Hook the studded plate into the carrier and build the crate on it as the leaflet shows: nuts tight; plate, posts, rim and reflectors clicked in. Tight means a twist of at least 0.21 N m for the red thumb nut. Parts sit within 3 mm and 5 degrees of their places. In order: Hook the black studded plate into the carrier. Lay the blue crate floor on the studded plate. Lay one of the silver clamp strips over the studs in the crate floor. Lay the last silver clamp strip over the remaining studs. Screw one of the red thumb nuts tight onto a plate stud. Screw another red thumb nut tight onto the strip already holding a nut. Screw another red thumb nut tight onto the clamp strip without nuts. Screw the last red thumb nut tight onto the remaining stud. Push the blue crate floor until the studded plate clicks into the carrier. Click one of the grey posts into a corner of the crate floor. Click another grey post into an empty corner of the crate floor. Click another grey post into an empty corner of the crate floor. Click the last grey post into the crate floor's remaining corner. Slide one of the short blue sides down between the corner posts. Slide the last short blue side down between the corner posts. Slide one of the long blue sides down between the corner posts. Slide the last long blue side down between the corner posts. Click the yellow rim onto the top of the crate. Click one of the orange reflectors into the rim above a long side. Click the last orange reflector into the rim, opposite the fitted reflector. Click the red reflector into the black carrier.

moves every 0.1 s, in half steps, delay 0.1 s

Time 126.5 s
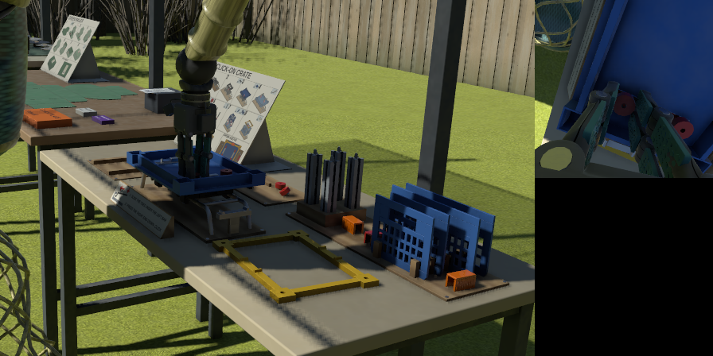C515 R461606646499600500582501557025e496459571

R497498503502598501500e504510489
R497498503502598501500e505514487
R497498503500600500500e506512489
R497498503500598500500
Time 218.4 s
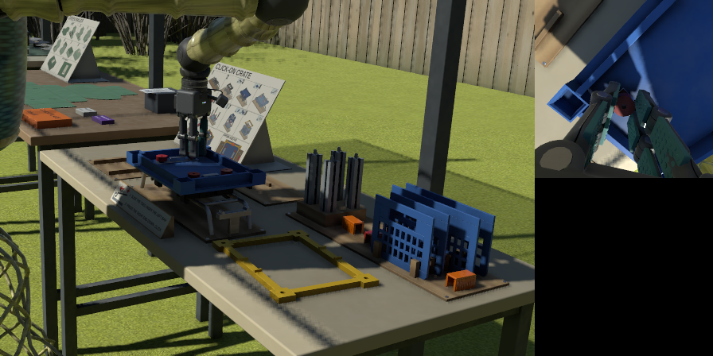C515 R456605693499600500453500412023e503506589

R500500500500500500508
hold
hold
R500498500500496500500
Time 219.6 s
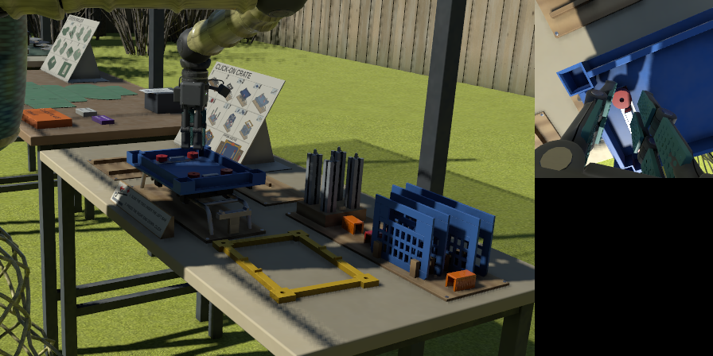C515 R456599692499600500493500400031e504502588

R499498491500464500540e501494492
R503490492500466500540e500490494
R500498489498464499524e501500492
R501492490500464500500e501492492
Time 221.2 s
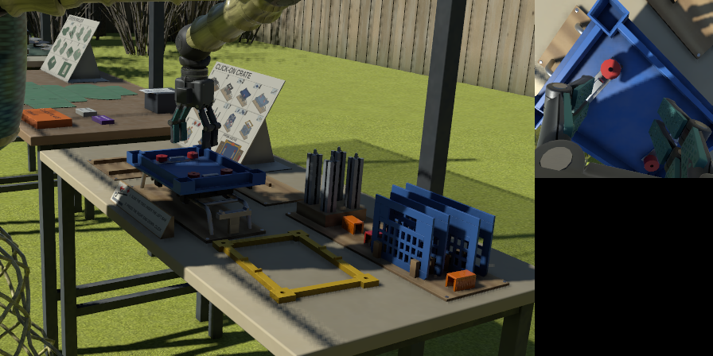C515 R457598682500600500587500450080e505497579

R503496486500466500500
R501500485498466499500e502498488
R501500485498464499500e503500486
R501500485500464500500e501498485
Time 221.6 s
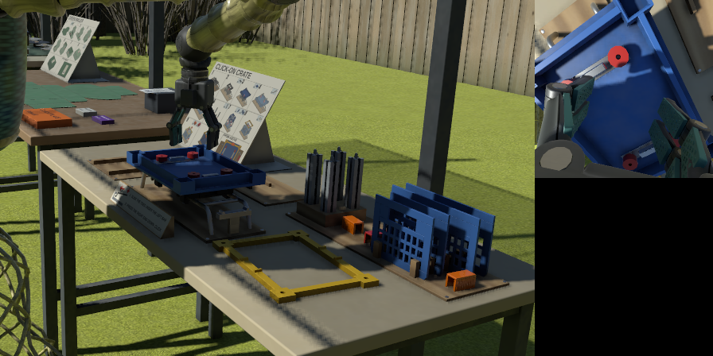C515 R458597678500600500597500475081e505496576

R500500487500464500500e501498485
R500500487500464500500
R501500485500464500500
R501500485499464502500e500498487
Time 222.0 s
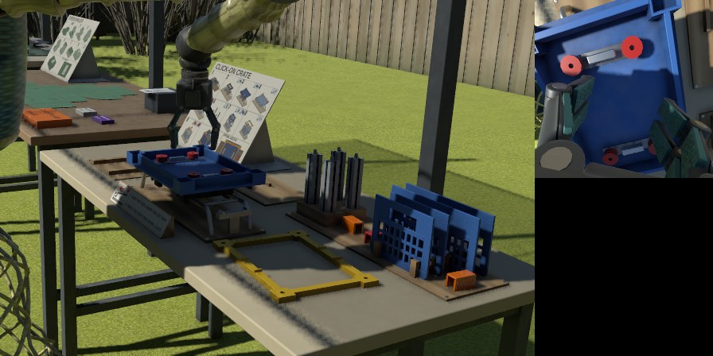C515 R458598675500600501600500503080e505495573

R500500487499464502500e501500485
R500502487500464500500e500498489
R500502489500466500500e500498489
R501500490500466500500e500498489
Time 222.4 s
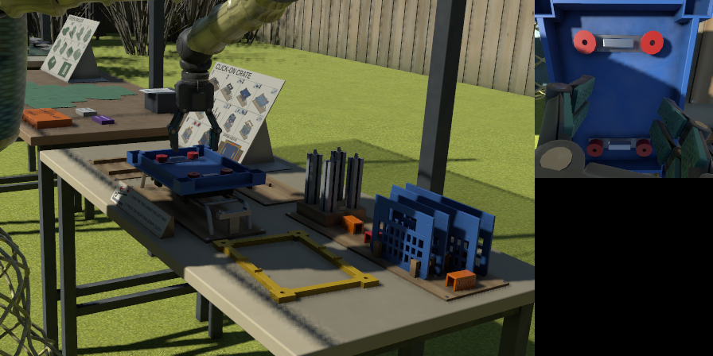C515 R458598672499600501595500531081e505495570

R501504490500464500500e500498494
R501514490500466500500e500504494
R501544490500480500500e501522503
R499566491498492499500e504538506
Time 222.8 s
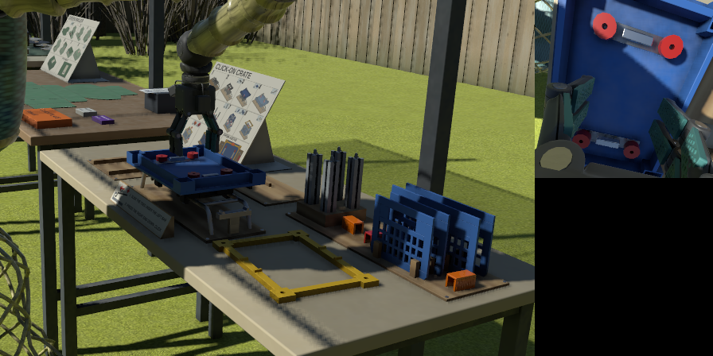C515 R459601670499600501585500553080e506495568

R501544496500498500500
hold
hold
hold
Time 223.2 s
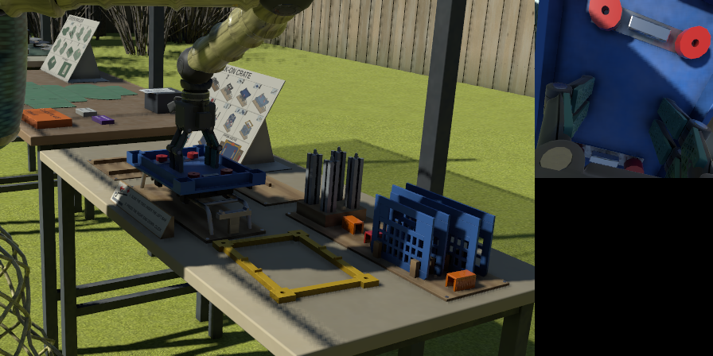C515 R459608669499600501584500555081e506500569

hold
hold
hold
R497498501
hold
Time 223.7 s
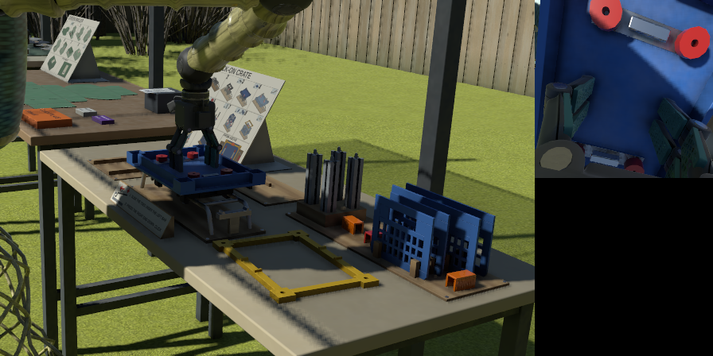C515 R459608669499600501584500555081e506500569

R499500502
hold
hold
R500504500
R500510500
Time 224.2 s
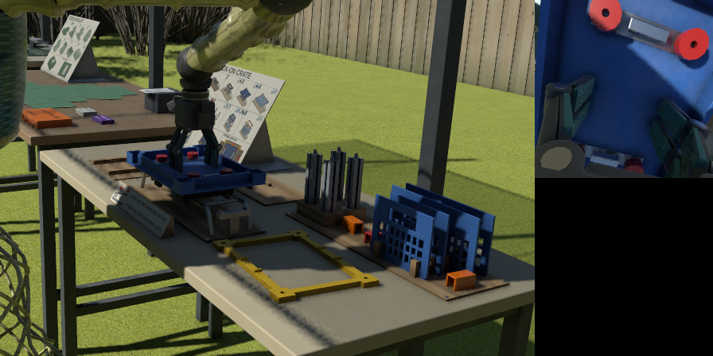C515 R459608669499600501584500555081e506500569

R500514500
R500512500
R499510502
R499514502
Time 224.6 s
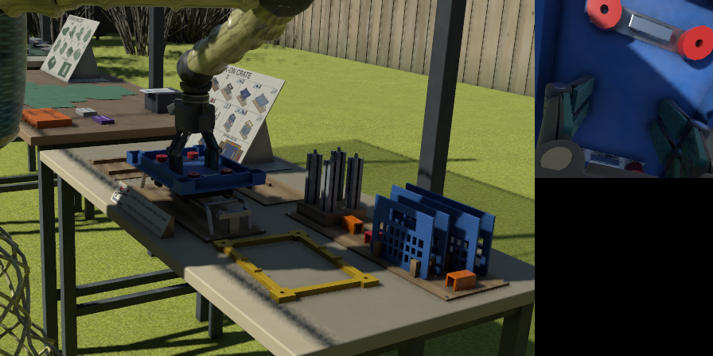C515 R459610669499600501584501555081e506501570

R500516500
R500518500500500500497
R500520500500500500508
R502500501500500500510
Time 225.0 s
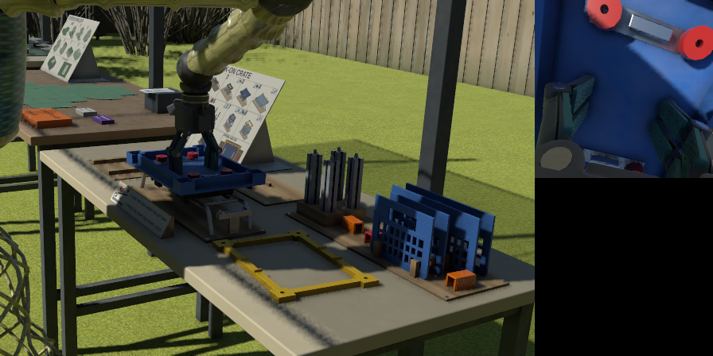C515 R459610669499600501584501555080e506501570

hold
R499500502500500500490
hold
hold
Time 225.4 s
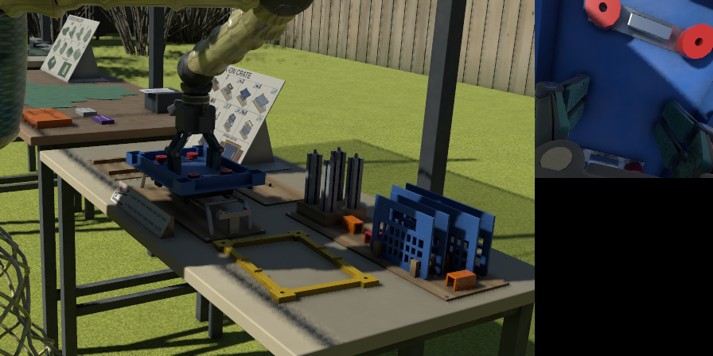C515 R459611669499600501584501555088e506501570

R499502502500500500506
R497502501500502500500
R496496499500504500500
R497470497
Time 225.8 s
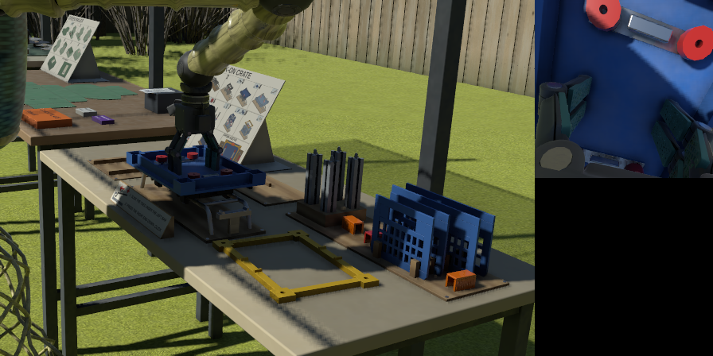C515 R459611669499600500584501554086e506501570

R503444499500504500460e498468487
R519438500500516500460e499472472
R536446500501530498460e499474468
R545462499500536500474e498480476
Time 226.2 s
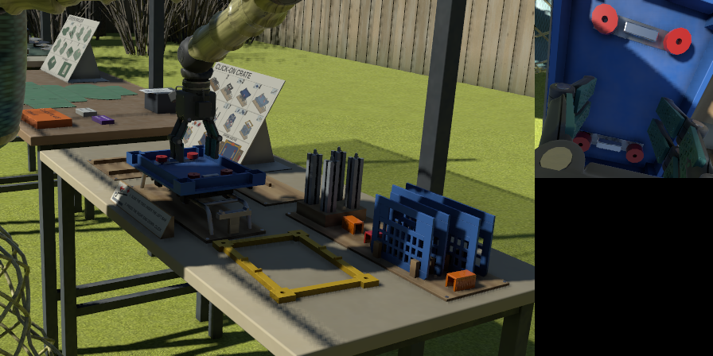C515 R460601669499600501587501549066e506495567

R547474500500536500500e499486478
R549482499500536500500e499492480
R554484498500536500500e498492476
R561482496500536500500e498494476
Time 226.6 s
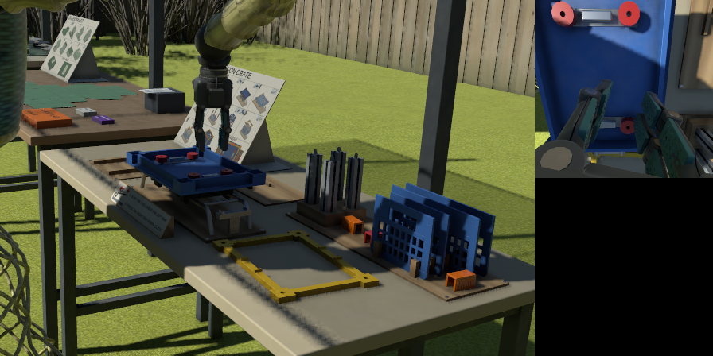C515 R471594669499600501597501523040e506492562

R565482498500536500500e499498480
R564482500501534498500e499492480
R565484498499536497500e498496487
R566482498498536499500e498492487
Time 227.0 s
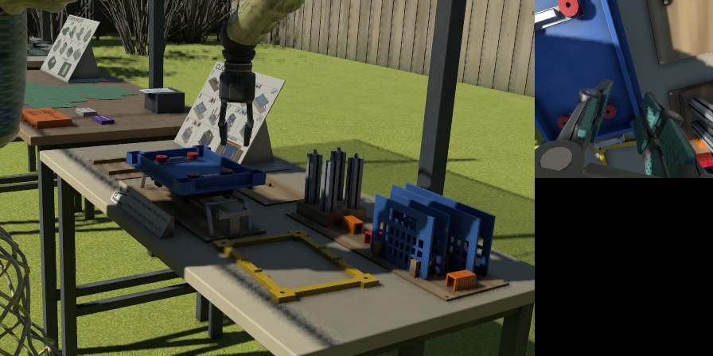C515 R485591669499600501600501496040e505491557

R566482498500536500500e498492487
R565482498501536498500e498494487
R565482498501534498500e499496491
R565482498501534498500e499494497
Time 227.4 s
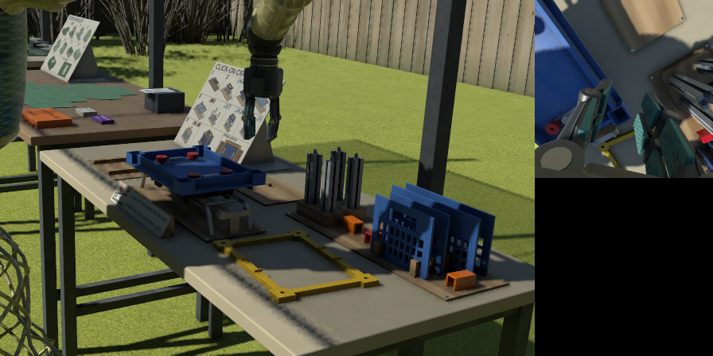C515 R499587668499600501595501469040e505489554

R565484498500536500500e499494497
R565486498500536500500e499496502
R562486499499536497500e500500500
R556488499499536497500
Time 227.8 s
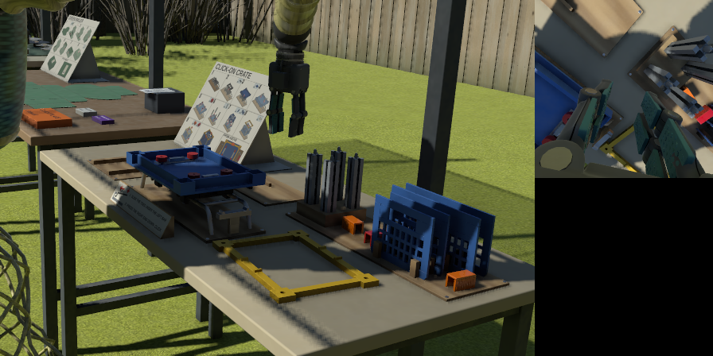C515 R514583668499600501583501444040e505488553

R549492499500536500500
R549500499500536500500
R547512498501534498500
R532534501501524498500e503518510
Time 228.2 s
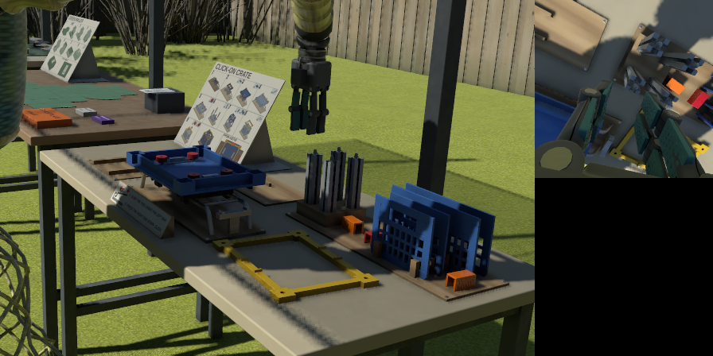C515 R526582668499600500565501424040e505488554

R515548501501514498500e505530510
R502536501500508500500
hold
R497500501
